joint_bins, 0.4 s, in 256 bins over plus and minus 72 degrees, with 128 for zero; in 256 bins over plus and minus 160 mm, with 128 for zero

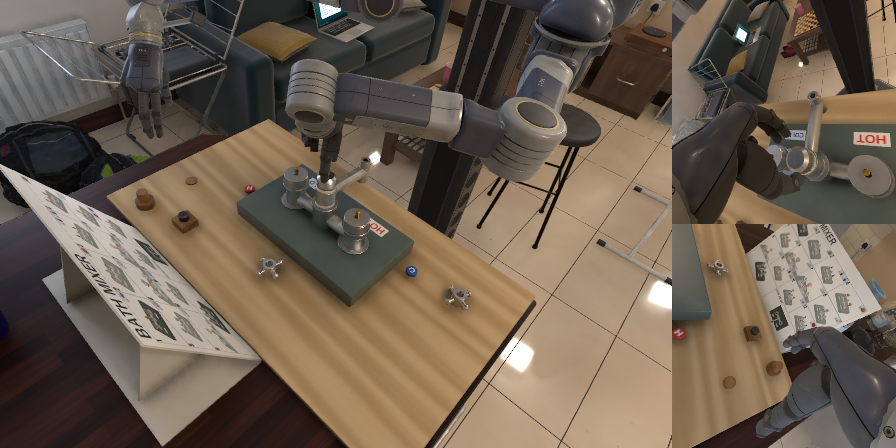R joints 57 89 -83 58 113 -70 -48, 597 -360 188, 0 1 -100, 71 71 0, 96, tips 15 -12 123, 24 105 124, 6 106 126, -10 40 66, -21 39 60. L joints 10 91 -82 57 123 -101 -92, 466 -2 203, 1 1 -100, 82 58 2, 49, tips 15 -14 124, 23 -79 125, 6 -78 125, -10 -40 66, -21 -39 60. Torso joints 651. Base. Camera 938 414 713, -53 -43 -73, -68 72 7

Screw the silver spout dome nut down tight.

124 128 130 137 132 120 117 180 128 140 129 128 110 129 128 112 128 128 128 128 128 128 128 149 122 136 149 135 142 145 131 128 128 128 128 128 128 128 128 128 128 128 128 128 128 128 128 128 128 128
